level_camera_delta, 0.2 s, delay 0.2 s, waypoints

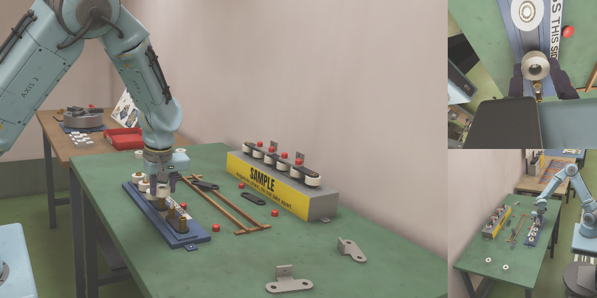R -148 379 927, -8 99 14, 87 0 48, 38. Base. Camera 454, 1 28 96, 100 -5 0

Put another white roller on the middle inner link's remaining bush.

R500505500498499500463 B500501500
